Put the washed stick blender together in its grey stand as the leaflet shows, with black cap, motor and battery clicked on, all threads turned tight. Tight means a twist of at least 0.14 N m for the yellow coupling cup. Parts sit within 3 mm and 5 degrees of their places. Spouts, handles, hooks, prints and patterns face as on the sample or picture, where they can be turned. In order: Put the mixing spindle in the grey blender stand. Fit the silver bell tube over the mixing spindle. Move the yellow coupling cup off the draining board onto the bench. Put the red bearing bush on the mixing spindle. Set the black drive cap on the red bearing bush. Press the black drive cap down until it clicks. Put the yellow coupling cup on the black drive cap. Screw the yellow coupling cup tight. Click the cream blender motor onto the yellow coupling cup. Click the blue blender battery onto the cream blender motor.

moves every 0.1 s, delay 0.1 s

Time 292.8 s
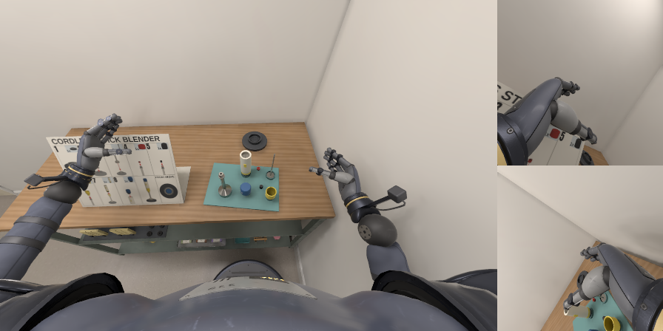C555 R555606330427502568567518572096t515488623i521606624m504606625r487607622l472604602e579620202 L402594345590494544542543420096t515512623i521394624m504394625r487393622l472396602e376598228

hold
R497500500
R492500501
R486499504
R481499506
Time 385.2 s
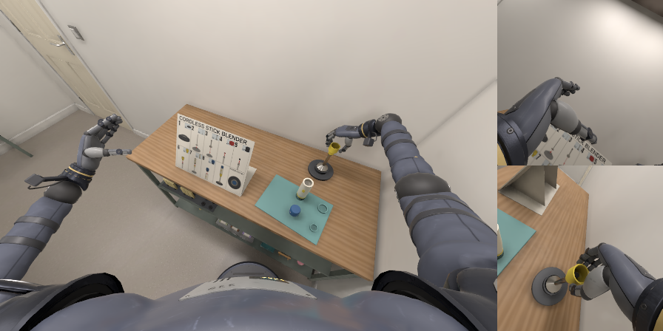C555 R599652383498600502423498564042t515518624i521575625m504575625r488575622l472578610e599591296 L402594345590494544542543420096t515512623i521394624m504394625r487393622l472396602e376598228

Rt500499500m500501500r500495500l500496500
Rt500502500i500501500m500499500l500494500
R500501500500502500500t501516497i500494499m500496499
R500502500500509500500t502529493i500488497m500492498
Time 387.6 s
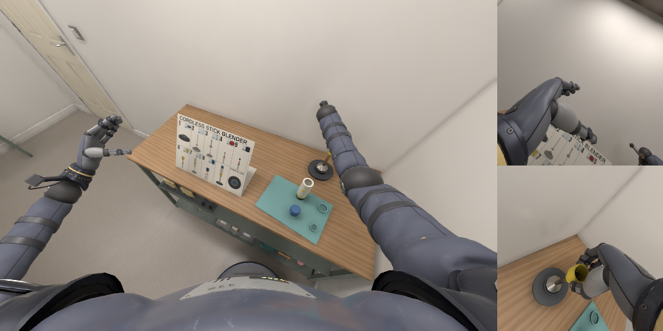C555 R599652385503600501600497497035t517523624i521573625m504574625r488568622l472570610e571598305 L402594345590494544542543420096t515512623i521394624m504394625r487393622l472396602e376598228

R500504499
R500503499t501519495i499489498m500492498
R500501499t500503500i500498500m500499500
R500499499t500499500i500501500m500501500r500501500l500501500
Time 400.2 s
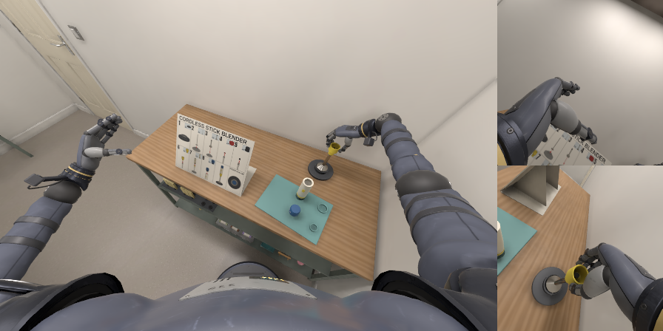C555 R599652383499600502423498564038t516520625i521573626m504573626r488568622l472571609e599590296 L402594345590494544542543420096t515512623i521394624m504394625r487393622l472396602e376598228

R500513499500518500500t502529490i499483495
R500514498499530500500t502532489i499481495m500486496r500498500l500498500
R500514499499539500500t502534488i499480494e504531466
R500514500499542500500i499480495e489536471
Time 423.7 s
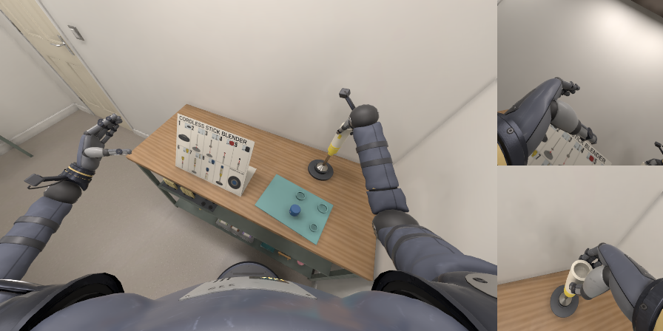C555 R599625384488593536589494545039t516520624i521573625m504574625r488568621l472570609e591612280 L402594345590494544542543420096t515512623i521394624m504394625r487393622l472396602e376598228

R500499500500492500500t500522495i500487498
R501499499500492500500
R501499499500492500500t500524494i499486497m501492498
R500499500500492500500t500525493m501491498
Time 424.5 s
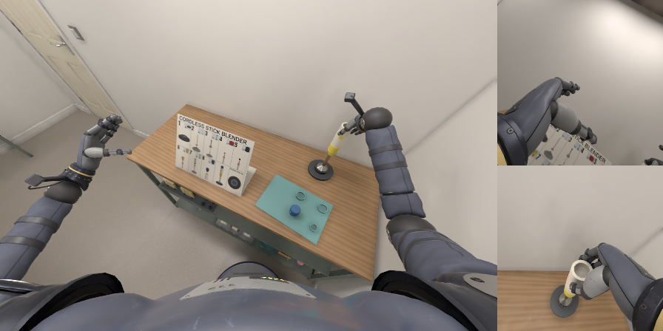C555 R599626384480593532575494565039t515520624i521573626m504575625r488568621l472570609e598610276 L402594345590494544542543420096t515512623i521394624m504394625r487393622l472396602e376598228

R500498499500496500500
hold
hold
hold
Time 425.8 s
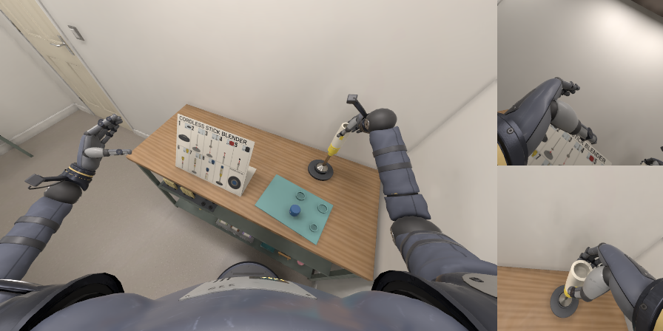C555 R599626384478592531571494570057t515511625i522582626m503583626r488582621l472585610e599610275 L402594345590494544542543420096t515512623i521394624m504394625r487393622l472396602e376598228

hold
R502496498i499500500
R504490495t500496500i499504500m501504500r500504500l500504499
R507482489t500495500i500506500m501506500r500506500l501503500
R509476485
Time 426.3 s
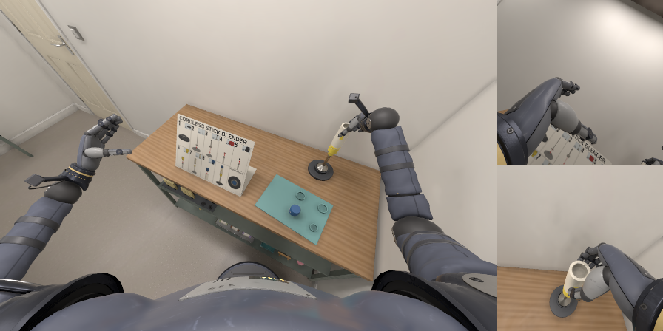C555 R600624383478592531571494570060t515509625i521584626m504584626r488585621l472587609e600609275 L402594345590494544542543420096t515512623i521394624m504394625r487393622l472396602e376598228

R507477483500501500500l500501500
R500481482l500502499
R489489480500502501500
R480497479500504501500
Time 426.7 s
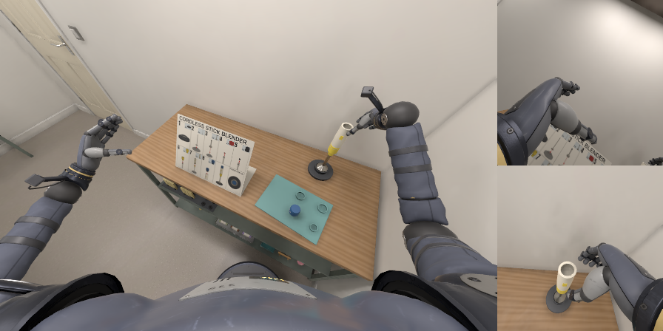C555 R602614376478592531572494569069t515505625i521589626m504589626r488589621l473590609e604608272 L402594345590494544542543420096t515512623i521394624m504394625r487393622l472396602e376598228

R470507476501506501500l499503499
R464516474501508502500e486519483
R463522472501509503500e483521481
R464525472501510503500e479522479
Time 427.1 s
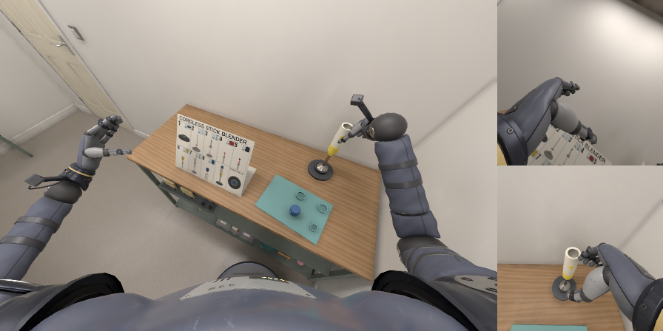C555 R590617365479591535578494562069t515505625i521589626m504589626r488589621l473589609e601614265 L402594345590494544542543420096t515512623i521394624m504394625r487393622l472396602e376598228

R466528472501510502500
R468530471501509502500
R469531470502509502500
R472532469502510502500
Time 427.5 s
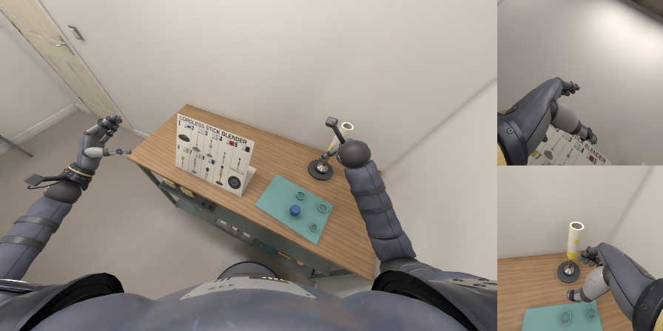C555 R575628353481590540587496550069t515505625i521589626m504589626r488589621l473590609e591623254 L402594345590494544542543420096t515512623i521394624m504394625r487393622l472396602e376598228

R474533469502510502500e478512468
R476533468502510502500e480509466
R479534467502509502500e480507464
R481535467502509502500e481504463
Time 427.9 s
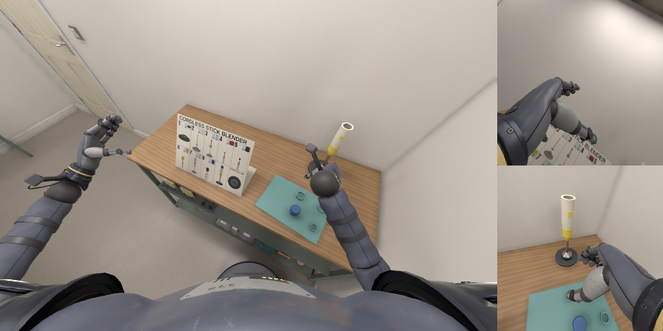C555 R564643339485588546594497535069t515505625i521589626m504589626r488589621l473590609e581629240 L402594345590494544542543420096t515512623i521394624m504394625r487393622l472396602e376598228

R483536466502510502500e482501464
R486537466502510502500e484499466
R489538467501509501500e487497468
R491538469501508501500e489496472
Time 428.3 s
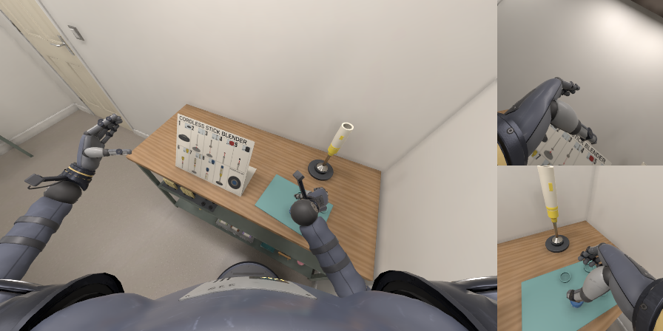C555 R556658325490586551598499521069t515505625i521589626m504589626r488589621l473590609e573630224 L402594345590494544542543420096t515512623i521394624m504394625r487393622l472396602e376598228

R494535477501505501500e497496482
R497530485501502501500e504497493
R500521495500501500500e507499502
R500513501e506501507
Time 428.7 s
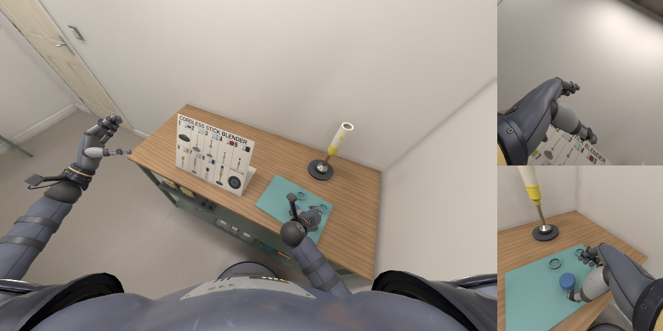C555 R553674314493585553599500513069t515505625i521589626m504589626r488589621l473590609e571628216 L402594345590494544542543420096t515512623i521394624m504394625r487393622l472396602e376598229

R500506503
hold
hold
hold
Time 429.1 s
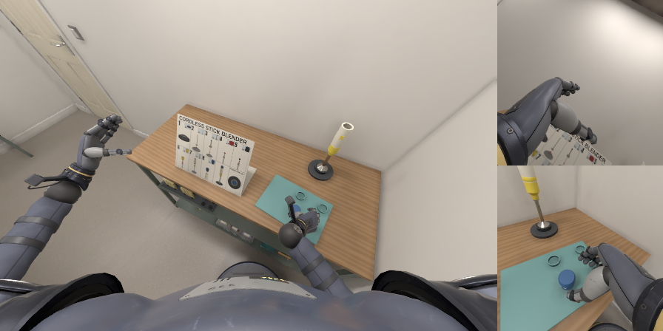C555 R553677314494585553599500513069t515505625i521589626m504589626r488589621l473590609e572628217 L402594345590494544542543420096t515512623i521394624m504394625r487393622l472396602e376598228

hold
hold
R500504503
R500509505
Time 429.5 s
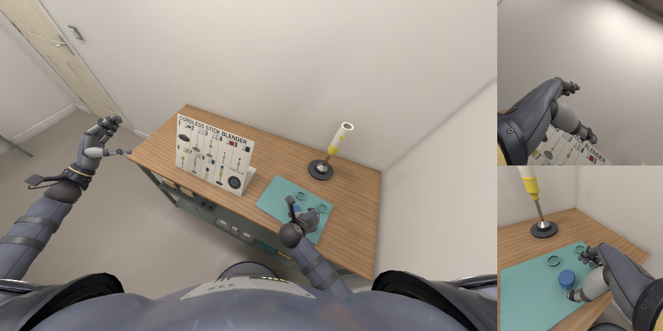C555 R553677315494585552599500513069t515505625i521589626m504589626r488589621l473590609e572628218 L402594345590494544542543420096t515512623i521394624m504394625r487393622l472396602e376598228

R499515509
R498521513
R498521514500500501500
R499519512t500503500i500498500m500496500r500495500l500497500e497503514
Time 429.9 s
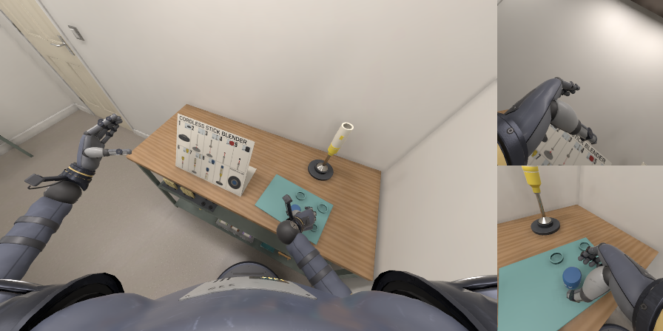C555 R553685319494585552599500513069t515505625i521589626m504589626r488589621l473590609e570630221 L402594345590494544542543420096t515512623i521394624m504394625r487393622l472396602e376598228

R499513508t500504500i500497500m500495500l500496500e501502513
R500508505m500495500r500495500l499498500e504501510
Rt500504500i500497500m500495500r500495500l499501499e503500505
Ri500497500m500494500r500495500l499503498
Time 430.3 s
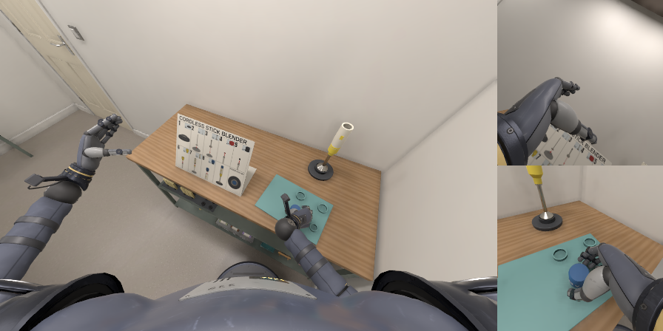C555 R552690323493585552599500513062t515508625i521587626m504584626r488584621l473583611e570631227 L402594345590494544542543420096t515512623i521394624m504394625r487393622l472396602e376598228

Rt500504500i500497500m500494500r500495500l499503498
Rt500504500i500497500m500494500r500495500l499508498
Rt500504500i500496500m500494500r500495500
Rt500504500i500496500m500494500r500495500
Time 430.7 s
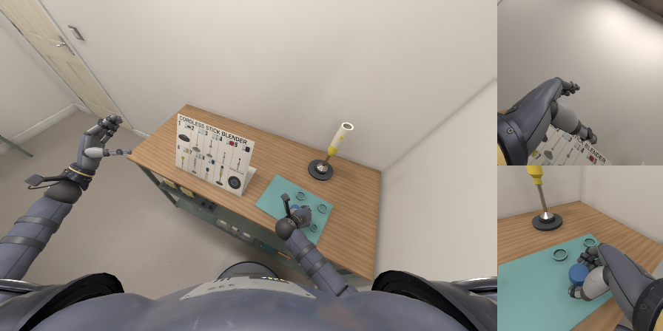C555 R552690323493585552599500513051t515513625i521583626m504576626r488577621l473586610e570631227 L402594345590494544542543420096t515512623i521394624m504394625r487393622l472396602e376598228

Rt500504500i500496500m500494500r500495500
Rt500504500i500494500m500499500r500495500
Rt500500499i500494499m500501499r500495500
Ri500493500r500495500
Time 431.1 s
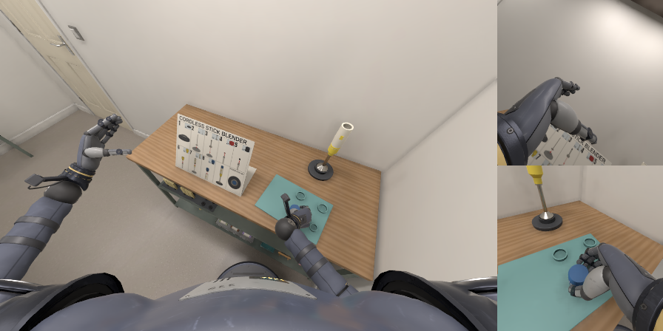C555 R552690323493585552599500513044t515515625i521576626m504573626r488571621l472590609e570631227 L402594345590494544542543420096t515512623i521394624m504394625r487393622l472396602e376598228

Rt500499500i500494500r500495500
R500500500i500495500r500495500
Rr500495500
Rt500508499i500497499m500499499r500501500
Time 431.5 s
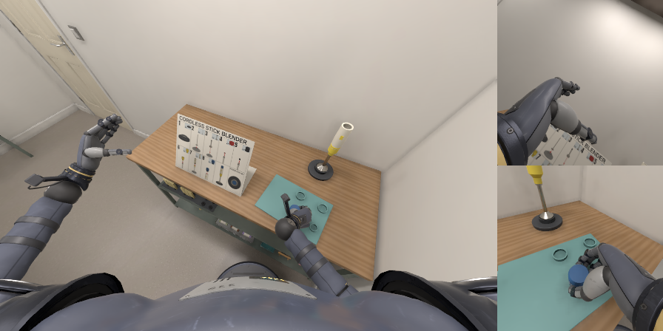C555 R552690323493585552599500513043t515513624i521570626m504574625r488564621l472590609e570631227 L402594345590494544542543420096t515512623i521394624m504394625r487393622l472396602e376598228

Rt501514498i499494498m500497499
Rt501518497i499492498m500496499
Ri499491498
Ri500489498m500495500r500499500
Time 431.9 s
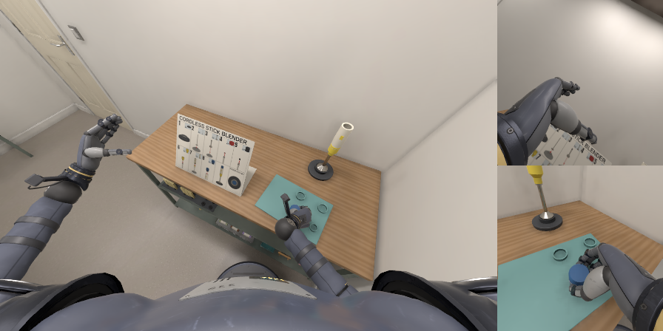C555 R552690322493585552599500513040t515517624i521571625m504573625r488566621l472590609e570631227 L402594345590494544542543420096t515512623i521394624m504394625r487393622l472396602e376598228

R500499500
R500495500m500495499
R500488501
R500477506
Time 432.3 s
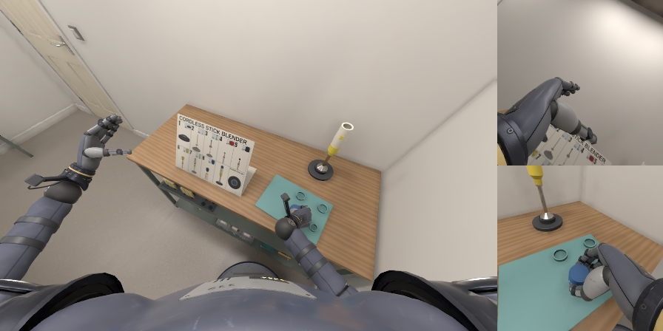C555 R552689322493585552599500513039t515517624i521570626m504572625r488565621l472590609e570631227 L402594345590494544542543420096t515512623i521394624m504394625r487393622l472396602e376598228

R499467513500498500500e505500507
R499459520500494500500e510500513
R500456526500491500500e512499518
R502455529500488500500e516498521
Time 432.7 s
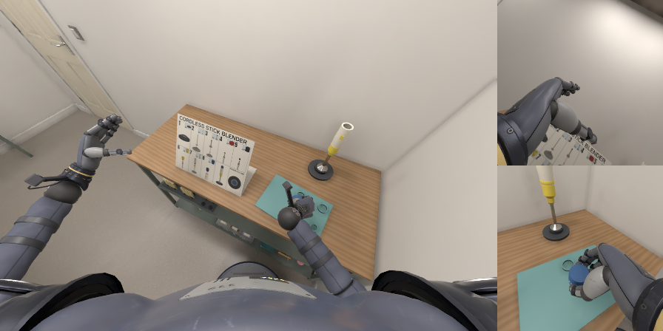C555 R552673329490585552598500519039t515517624i521570626m504572625r488565621l472590609e573631229 L402594345590494544542543420096t515512623i521394624m504394625r487393622l472396602e376598228

R503455529500486500500e520496524
R505455529500485500500e522494526
R506454529500485500500e522492528
R508455529500485500500e523489530
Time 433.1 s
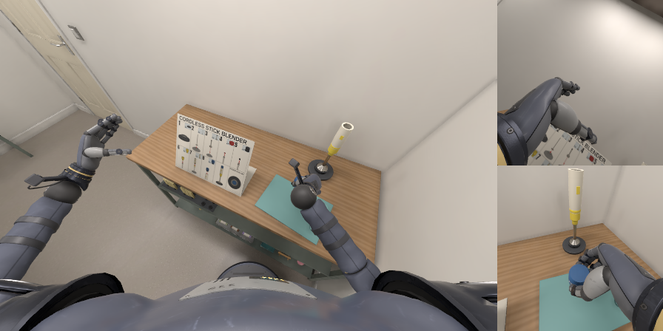C555 R553653342479585548592500539039t515517624i521570626m504572625r488565621l472590609e580629240 L402594345590494544542543420096t515512623i521394624m504394625r487393622l472396602e376598228

R510455529500485500500e524487531
R512455528500485500500e524484531
R514455528500485500500e523482531
R515455527500485500500e523479530
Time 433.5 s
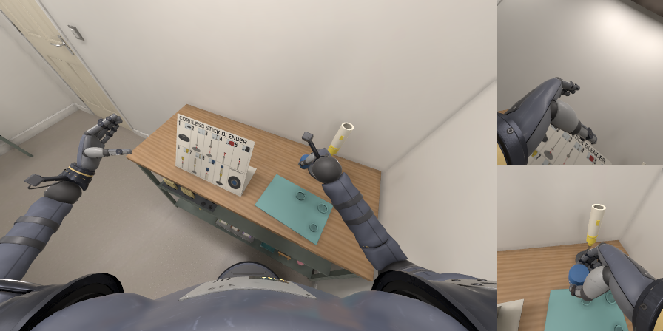C555 R557634354469585542581501559039t515517624i521570626m504572625r488565621l472590609e591623254 L402594345590494544542543420096t515512623i521394624m504394625r487393622l472396602e376598228

R517456526500485500500e523476529
R519456526500485500500
R521456525500485500500
R523457524500485500500
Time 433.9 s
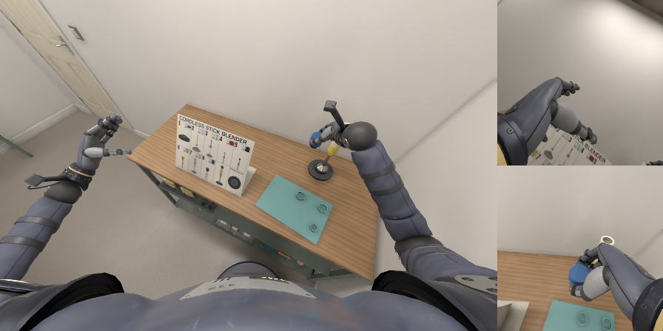C555 R564614366461586533565500576039t515517624i521570626m504572625r488565621l472590609e601613267 L402594345590494544542543420096t515512623i521394624m504394625r487393622l472396602e376598228

R526459523500485500500
R529460523500485500500
R532462522500485500500
R536469520500486500500
